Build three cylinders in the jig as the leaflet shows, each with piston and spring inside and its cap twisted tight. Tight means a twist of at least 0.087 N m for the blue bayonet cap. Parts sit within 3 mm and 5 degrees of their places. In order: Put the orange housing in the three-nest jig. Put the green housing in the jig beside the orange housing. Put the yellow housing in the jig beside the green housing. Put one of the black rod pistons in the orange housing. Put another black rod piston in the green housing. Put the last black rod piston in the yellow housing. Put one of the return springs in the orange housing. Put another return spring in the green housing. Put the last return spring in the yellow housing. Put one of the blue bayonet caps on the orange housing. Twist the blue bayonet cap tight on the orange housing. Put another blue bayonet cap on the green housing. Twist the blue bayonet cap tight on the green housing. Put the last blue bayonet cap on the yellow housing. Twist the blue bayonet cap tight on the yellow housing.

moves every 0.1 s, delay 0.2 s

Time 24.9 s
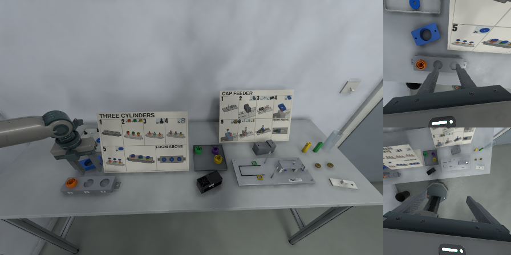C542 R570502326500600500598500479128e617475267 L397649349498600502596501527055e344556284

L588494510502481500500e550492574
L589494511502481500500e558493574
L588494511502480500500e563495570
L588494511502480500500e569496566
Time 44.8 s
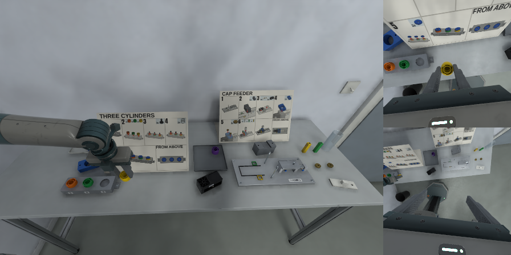C542 R570502326500600500598500479128e617475267 L430645340500599514600499504039e353553303

L444534508
L465535507
L483530508
L495519506
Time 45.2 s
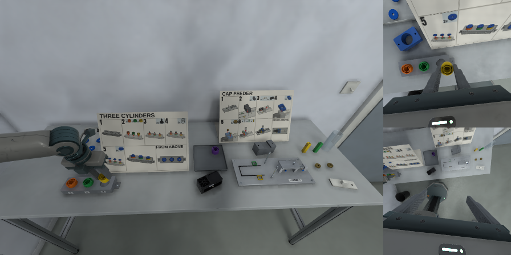C541 R570502326500600500598500479128e618475268 L406654343500599517600499504039e343557283

hold
hold
hold
hold
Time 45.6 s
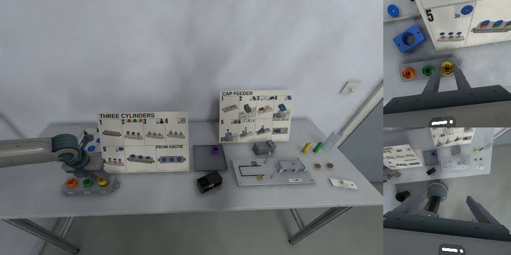C542 R570503326500600500598500479128e617475267 L401662345500599517600500504039e343558284

hold
hold
hold
L502499499
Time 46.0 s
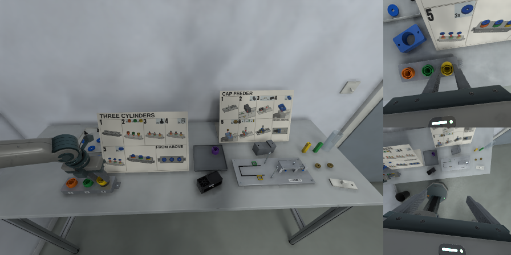C541 R570502326500600500598500479128e617475268 L401662346500598517600500504039e344558284

L503499499
hold
hold
hold
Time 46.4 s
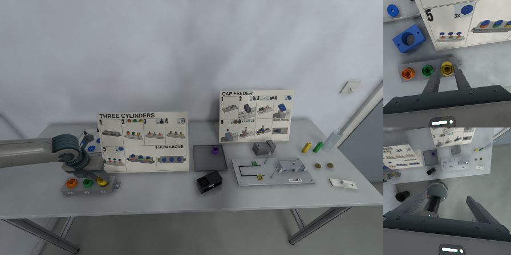C542 R570502326500600500598500479128e617475267 L401662346500598517600500504039e344558284

hold
L501500499
L501502499
L501504499
L501505499
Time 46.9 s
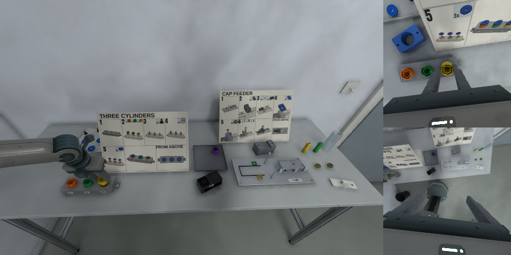C542 R570502326500600500598500479128e617475267 L402663346500598517600500504039e344558285

L501505498
L501504496
L501502494
L501501494499500500500
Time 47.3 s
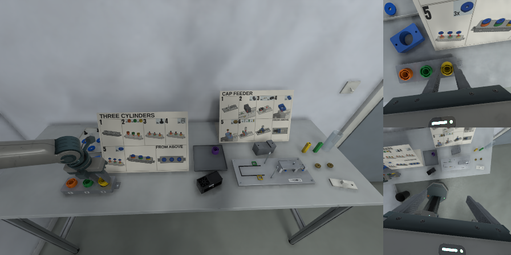C542 R570502326500600500598500479128e617475267 L402665345500599517600500504039e344559285

L500501495497500500500
L501502497494500500500
L501504499491500500500
L501504500490500500500
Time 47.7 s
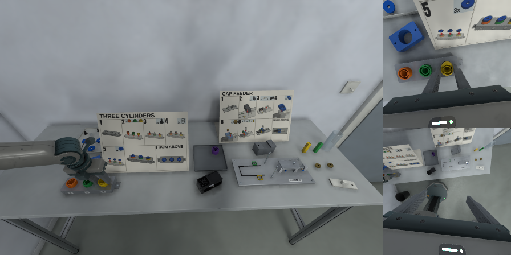C542 R570502326500600500598500479128e617475267 L402665345500599516600500504039e344559285

L501503501490500500500
L501502501491500500500
L501501501493500500500
hold
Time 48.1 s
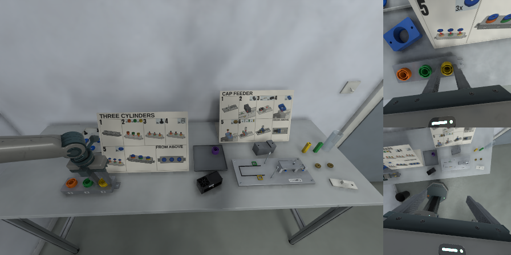C542 R570502326500600500598500479128e617475267 L402667345500600503600500504039e347559291

L501500500499500500515
L501500500500500500513
hold
hold
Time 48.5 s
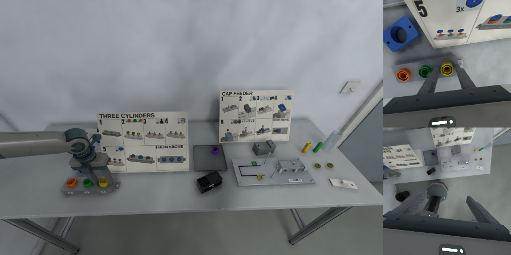C542 R570502326500600500598500479128e617475267 L402667345500600500600500504053e348559294

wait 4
L500499498
hold
hold
hold
L501483499
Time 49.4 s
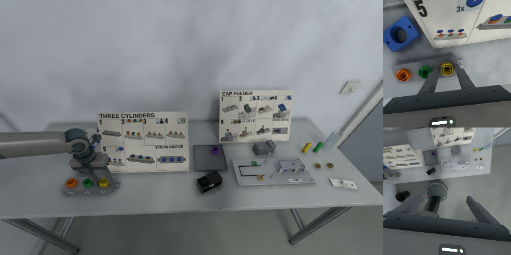C542 R570502326500600500598500479128e617475267 L402667345500600500600500504052e348559294

L504468499500499500500
L519454501500498500500
L537451502499497500476
L558459505498497500500
Re499502502 L571470507497497500500e533489556
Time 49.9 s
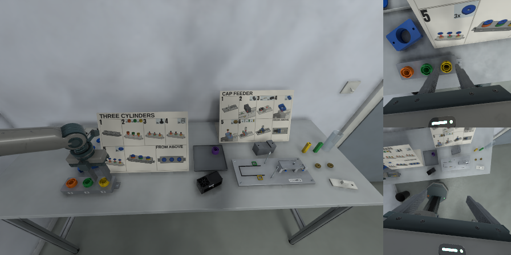C542 R570502326500600500598500479128e617475267 L403659345500600500600500505052e347557291

L574480507e540489561
L568486506498498500500e542490557
L554489504
L540492502
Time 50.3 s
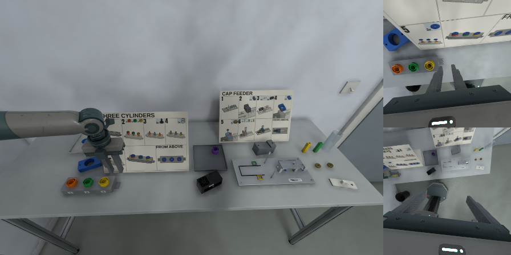C542 R570502326500600500598500479128e617475267 L427647348500600497600500509028e359553311

L524495500
hold
hold
hold
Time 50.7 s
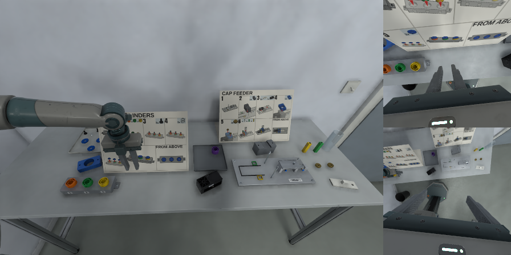C542 R570502325500600500598500479128e617475267 L439645349500600497600500510028e365552319

hold
hold
hold
B500505501
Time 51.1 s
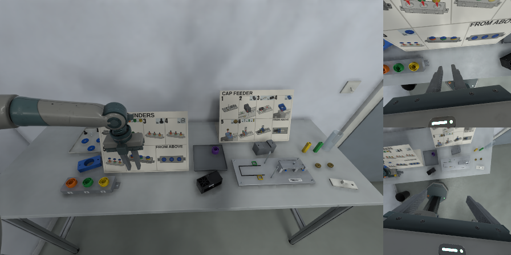C542 R570502326500600500598500479128e617475267 L440645350500600497600500510028e365552319

B501513502
B502522504
B502531505
B502540507
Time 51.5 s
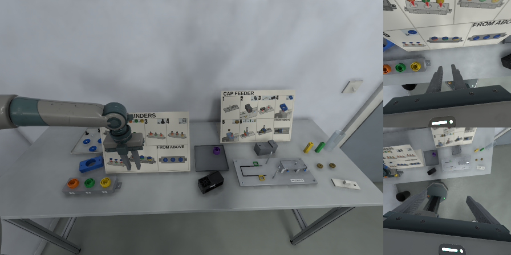C541 R570502326500600500598500479128e616475267 L439644350500600497600500510028e365552319

B503547508
B504553509
B504558510
B503563511
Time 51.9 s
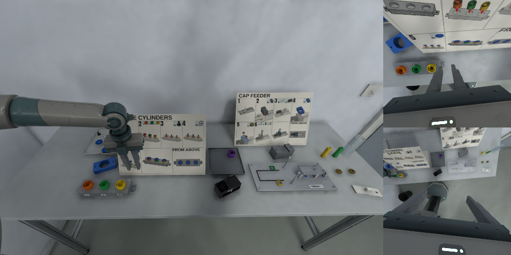C542 R570502326500600500598500479128e619475266 L439645350500600497600500510028e368552319

B503566511
B504568511
B504568512
B504567512
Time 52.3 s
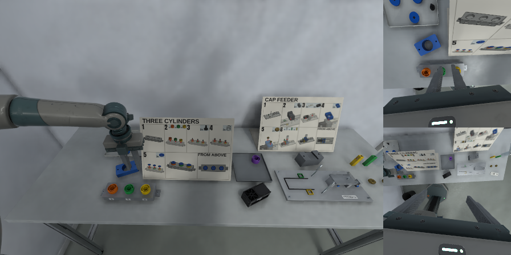C542 R570502326500600500598500479128e620475266 L440645350500600497600500510028e369552319

B504565512
B504562511
B504557510
B503551508
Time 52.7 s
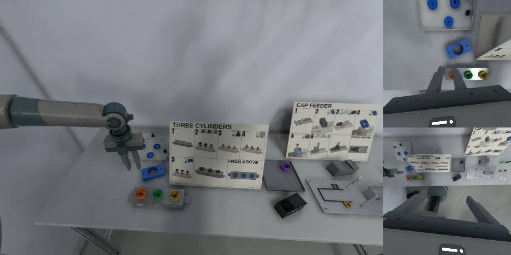C542 R570502326500600500598500479128e621475265 L440645350501600497600500510028e369552318

B503544507
B502537506
B502528505
B501519504
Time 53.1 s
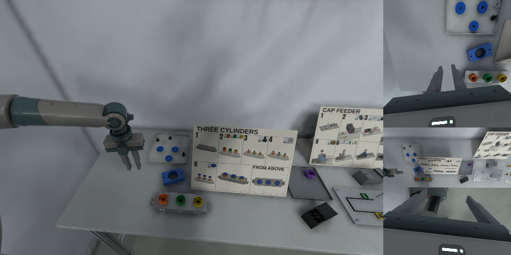C542 R571502325500600500598500479128e620475266 L441645349501600497600500510028e369552319

B501510502
hold
hold
hold
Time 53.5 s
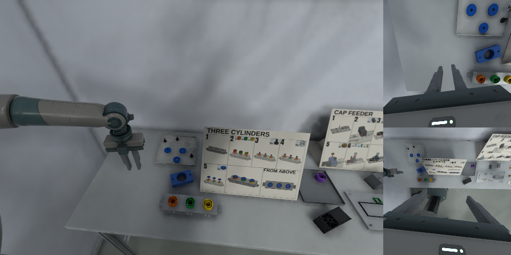C542 R571502325500600500598500479128e619475267 L441645349501600497600500510028e367552319

hold
hold
R499499499 L511500509
L526500519500499500500
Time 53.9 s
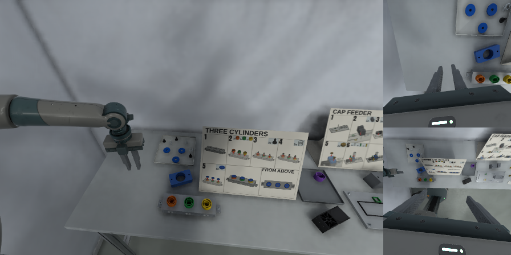C542 R570502326500600500598500479128e617475267 L440645350500600497600500510028e365552319

L545502533499498500500
L558504543
L566505549498497500500e568504550
L569506550498497500500e572504546
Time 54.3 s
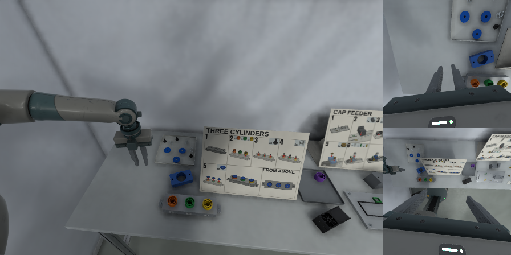C541 R571502326500600500598500479128e617475267 L449646357501600496599500511028e372552326

L570505549499497499500e576506542
L570506547499497499500e578509536
L574506541499497499500
L575510533500497499500
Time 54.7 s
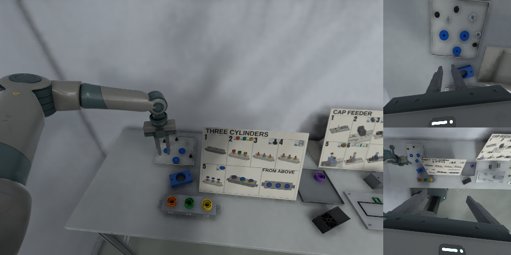C542 R570502325500600500598500479128e617475267 L471648374501600493599500514028e395554341

L564522523500497500500
L548535514
L527539509
L511534506e521522501
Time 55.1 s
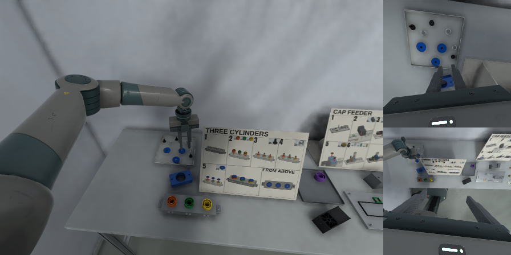C542 R570502325500600500598500479128e617475267 L494653385501600491598501517028e420558350

L501522503
L499510502501500499500
hold
hold
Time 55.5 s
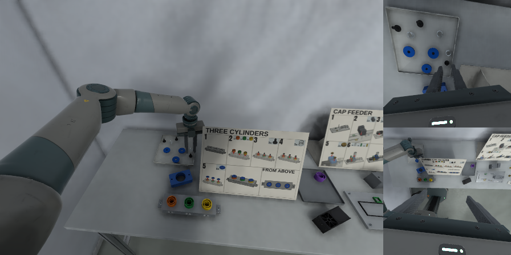C542 R570502325500600500598500479128e617475266 L499663387501600491598501518028e430566351

hold
hold
hold
hold
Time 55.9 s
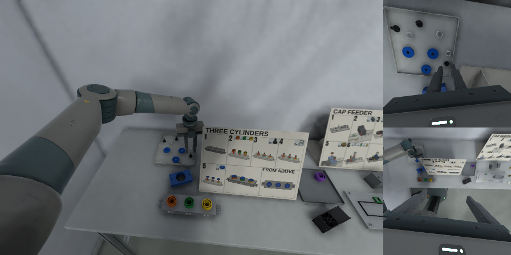C542 R570502325500600500598500479128e617475267 L499664387502600491598500518028e430566352

L498499499
hold
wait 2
L498504500
L498509501
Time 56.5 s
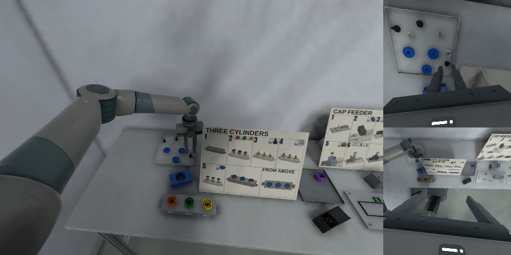C542 R570502325500600500598500479128e617475267 L499664387502600491598500518028e429566351

L498513501
L499512500
L499509500
L499506499500500500486
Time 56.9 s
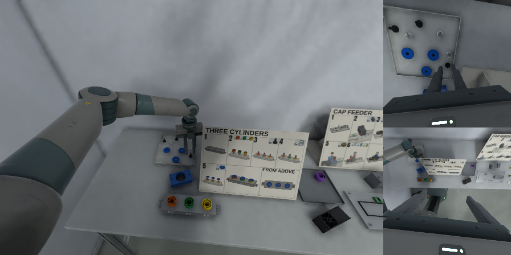C542 R570502325500600500598500479128e617475267 L498667388502600491598500518028e430568351

L499503499
hold
L500500499
L500500499501500500486
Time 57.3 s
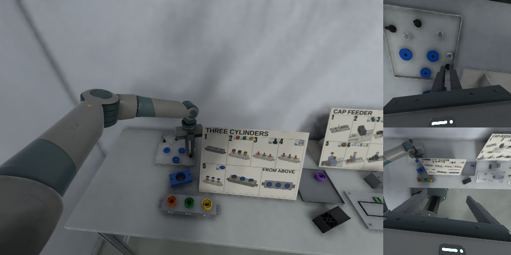C542 R570502325500600500598500479128e617475267 L498669388502600491598500518014e430570351

hold
hold
hold
hold
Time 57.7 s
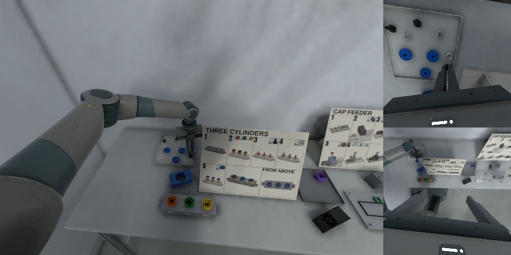C542 R570502325500600500598500479128e617475267 L498669388502600492598500518006e430570351

hold
L499485499
L498470498499500500500
L492450493497503500500e487472501
L483443483495505500500e477468499
L471453467494507500500e463473495
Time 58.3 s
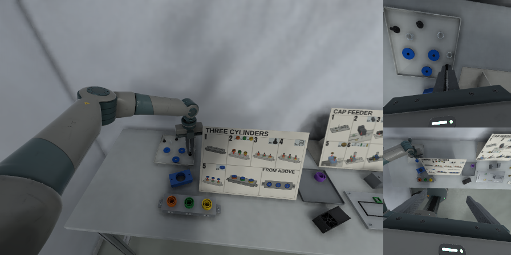C542 R570502325500600500598500479128e617475267 L498664388502600491598500518006e429568351

L464472449492508500500e456483491
L468488434491509500500e459493490
L477495424491509500500e465498490
L485498419491509500500e474499492
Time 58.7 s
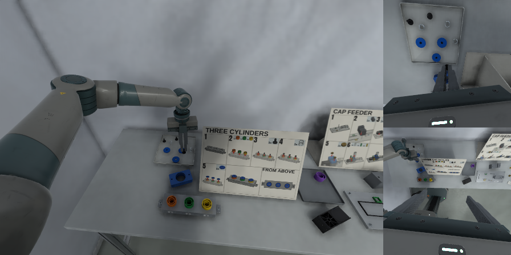C542 R570502325500600500598500479128e617475267 L489651377501599485599501510006e418559350

L489498417491509500500
L490498417491508500500
L489500418491508500500
R499499498 L489506425493506500500
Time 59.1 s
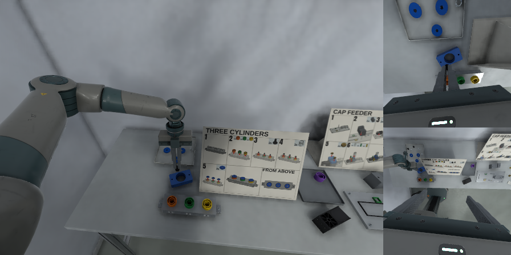C542 R570502325500600500598500479128e617475267 L484650351499597477600501500006e407557347

L491513437495505500500e493512497
L494519457
L498521478
L499516491
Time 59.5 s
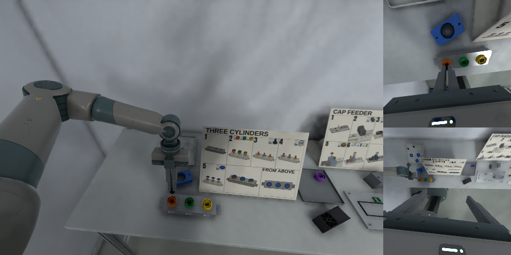C542 R570502325500600500598500479128e617475267 L481653326498595470600500492006e402561345

hold
hold
L500500499
hold
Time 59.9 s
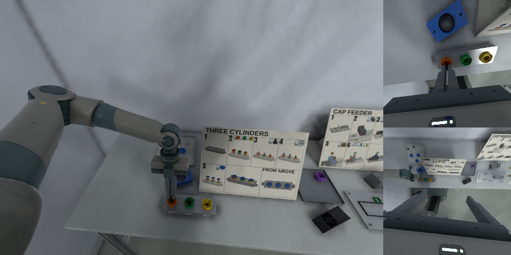C542 R570502325500600500598500479128e617475267 L480657324497595469600500492006e403563345

hold
hold
hold
L501499499
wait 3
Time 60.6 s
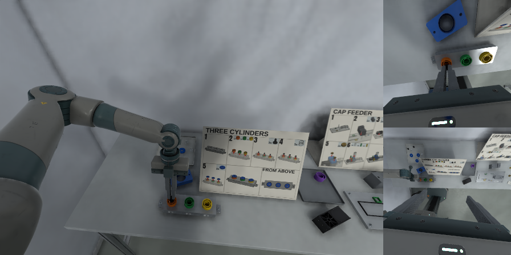C542 R570502325500600500598500479128e617475267 L481657324497595469600500492006e403564345

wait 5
L500500499
L499501500
L498504500
L498505500
L498506500
L499505500
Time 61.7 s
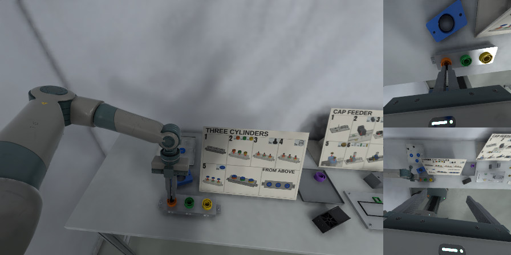C542 R570502325500600500598500479128e617475267 L481658325497595469600500492006e403564345

L499504501
L500503502501500500500
L500503502503500499500
L500503500506500499500
